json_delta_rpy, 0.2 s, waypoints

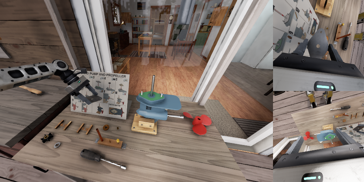R 268 -78 533, 0 0 -100, 0 100 0, 110. L 477 330 181, 0 -56 -83, -100 -4 2, 69. Base. Head 9 36. Camera 126 15 523, 79 13 -59, 16 -99 0

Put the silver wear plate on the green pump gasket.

{"right": {"position": {"x": -0.1, "y": -0.5, "z": 0.1}}, "left": {"position": {"x": 12.4, "y": -26.4, "z": 28.0}, "rotation": {"roll": 0.2, "pitch": -0.5, "yaw": -0.6}, "grip": 0.54}, "base": {"forward": -0.1, "left": 0.0, "turn_left": 0.0}}
